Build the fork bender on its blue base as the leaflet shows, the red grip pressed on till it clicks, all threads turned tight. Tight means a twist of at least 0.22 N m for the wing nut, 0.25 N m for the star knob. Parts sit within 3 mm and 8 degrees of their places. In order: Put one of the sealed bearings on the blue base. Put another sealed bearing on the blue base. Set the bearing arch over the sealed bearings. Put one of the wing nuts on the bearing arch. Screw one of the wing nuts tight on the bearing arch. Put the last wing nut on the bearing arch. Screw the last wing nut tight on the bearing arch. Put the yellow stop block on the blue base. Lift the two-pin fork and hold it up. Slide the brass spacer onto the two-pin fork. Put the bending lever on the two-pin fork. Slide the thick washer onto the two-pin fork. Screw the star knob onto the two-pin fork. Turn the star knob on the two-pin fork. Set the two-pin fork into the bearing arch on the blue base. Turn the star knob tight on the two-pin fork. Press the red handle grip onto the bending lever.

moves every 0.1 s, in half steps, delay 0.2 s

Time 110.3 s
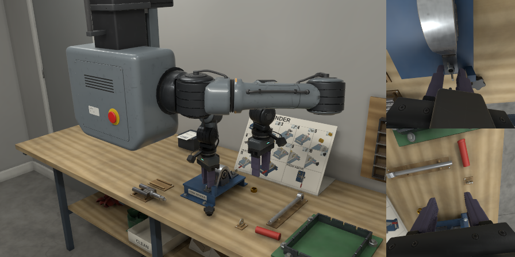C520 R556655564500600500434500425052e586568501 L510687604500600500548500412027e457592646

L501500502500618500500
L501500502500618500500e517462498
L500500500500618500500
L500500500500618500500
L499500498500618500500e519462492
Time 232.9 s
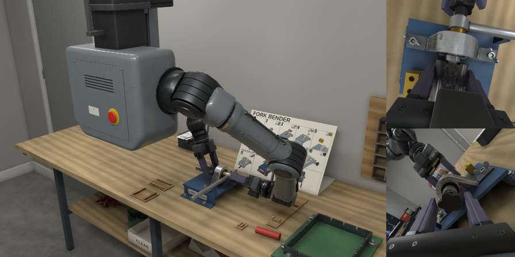C520 R538683609425500566555556562053e566618511 L515684628529592475434500425059e426596658

R500500500582500429500
R498502501581500427500
R500502500574500434479
R500500500544500463500
R500500500514500488500
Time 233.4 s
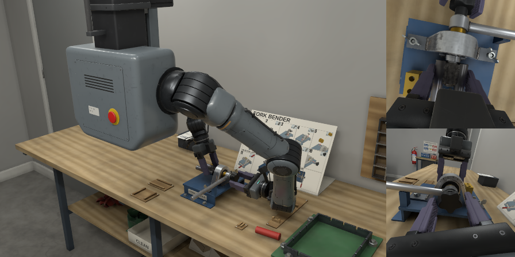C520 R538683609425501566560457568053e565619516 L515684628529592475434500425059e426596658

hold
hold
hold
R501500502494500506500
R500500500473500526500
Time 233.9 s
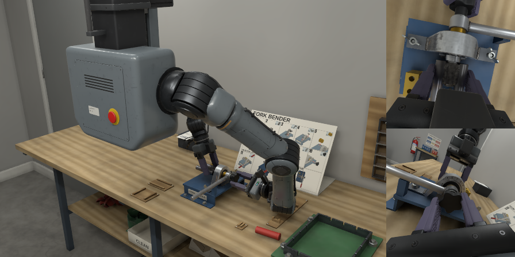C520 R538683609425500566554442561041e564619518 L515684628529592475434500425059e426596658

R500500500451500544500
R500498500441500552500
R501498502441500552500
R501498502441500552500
R501498502442500553500
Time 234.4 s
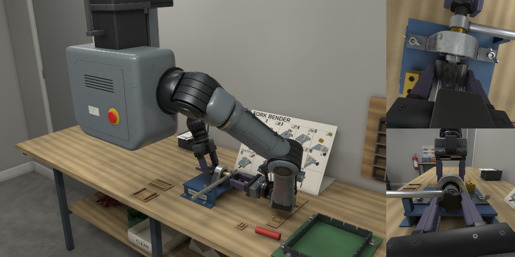C520 R537683609425501566566488575041e565619515 L515684628529592475434500425059e426596658

R501498502444500552500
R501498502447500546500
R502498504469502528500
R502498504
hold
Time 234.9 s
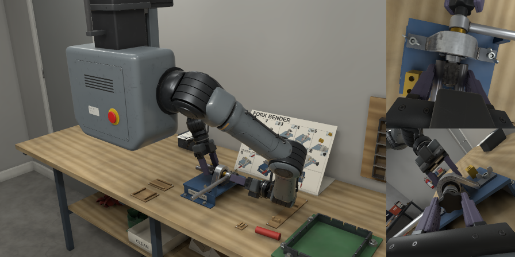C520 R537683608425501566555554563041e567618512 L515684628529592475434500425059e426596658

hold
R502498504475500522500
R502498504451500544500
R502498504443502551500
R502498504447502549500
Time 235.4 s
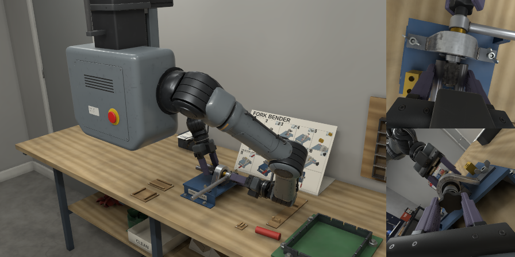C520 R537682608424501566547570554041e567618511 L515684628529592475434500425059e426596658

R502498504469502530500
R502498504490502510500
hold
hold
R503498505485500515500
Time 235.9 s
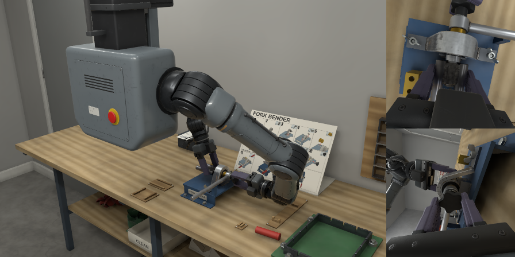C520 R537682608425500566524593527041e567619509 L515684628529592475434500425059e426596658

R503498505468500529500
R503498505463502533500
R503498505461502534500
R503498505461502534500
R503500505465502532500
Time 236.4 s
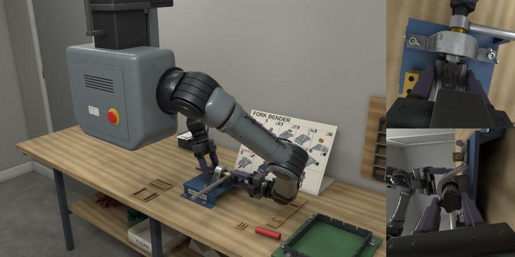C520 R537682609424501565505600505041e566619509 L515684628529592475434500425059e426596658

R503500505477502521500
hold
hold
R501500502500500500500
hold
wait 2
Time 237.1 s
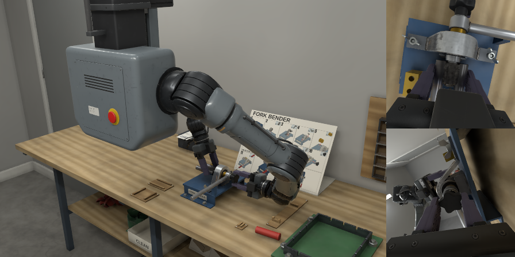C520 R537682609424501565486597483041e566620509 L515684628529592475434500425059e426596658

hold
hold
hold
hold
R501500502500500500512
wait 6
R499500503524502481500
R499502503558502451500
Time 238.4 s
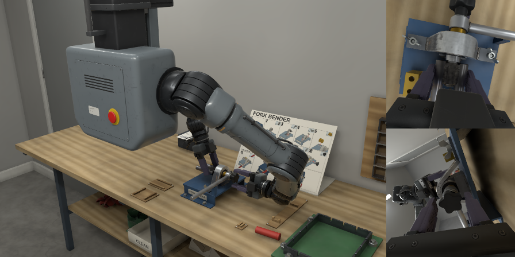C520 R538682609424501565486597483053e566620509 L515684628529592475434500425059e426596658

R501504502575500433500
R502502504581500427500
R501500502582502429500
R500500500582502429500
R501500502581500427500
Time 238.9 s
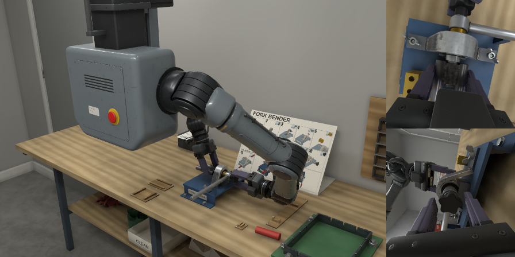C520 R538683609425501566530590533053e566619510 L515684628529592475434500425059e426596658

R499500503581500427500
R499500503582500429500
R500500500582500429500
R500500500581500427500
R500502500581502427479
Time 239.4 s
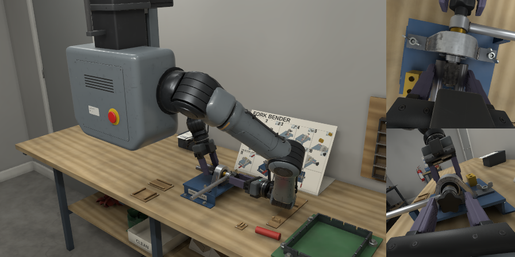C520 R538683609425500566566506575053e566618514 L515684628529592475434500425059e426596658

R498502501560500447500
R498500501526500477500
R500498500507500496500
hold
R500500500
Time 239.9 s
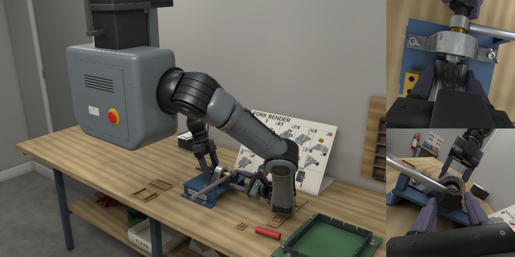C520 R537683609425500566550434556046e564620518 L515684628529592475434500425059e426596658

hold
R500500500482500514500
R500500500460500535500
R500500500447500549500
R500500500441500552500
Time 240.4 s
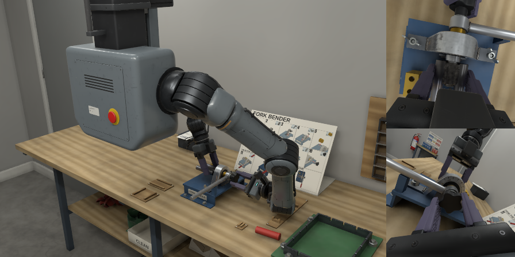C520 R537683609425500566552439559041e564619518 L515684628529592475434500425059e427596658

R500498500457500539500
R501500502480500518500
hold
hold
R501498502475500522500
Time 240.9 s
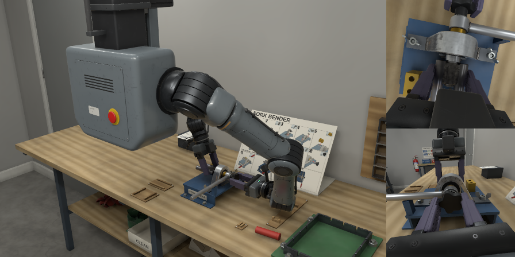C520 R537683609425501566566487574041e566618515 L515684628529592475434500425059e426596658

R501498502451500544500
R501498502442500553500
R501498502445500550500
R501498502465500532500
hold
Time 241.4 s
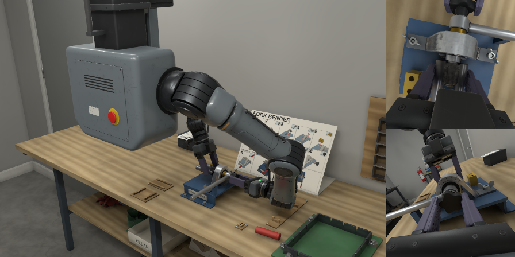C520 R537683609425500566564526572041e566618513 L515684628529593475434500425059e427596658

hold
R501498502474500523500
R501498502454500541500
R501498502467500531500
hold
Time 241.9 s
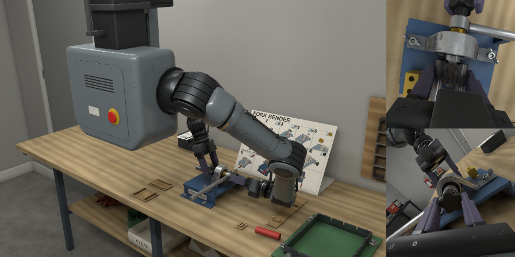C520 R537683609425501566556553564041e567618512 L515684628529592475434500425059e427596658

R502498504496502505500
hold
hold
R502498504483500516500
R502498504469500528500
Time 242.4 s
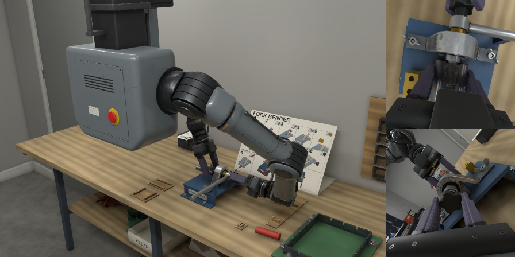C520 R537682609425500566548568555041e567618511 L515684628529592475434500425059e426596658

R502498504462500531500
R502500504464502530500
R502500504477502521500
hold
hold
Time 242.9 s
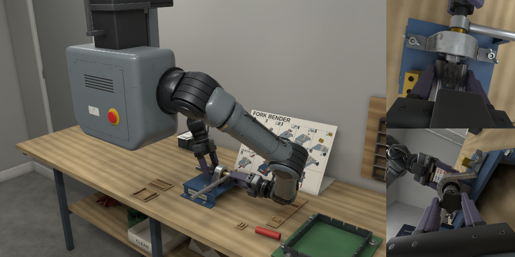C520 R537682609425500566533587537040e567619510 L515684628528592474434499425059e427596658

R501500502500500500500
hold
hold
hold
R501500502500500500500
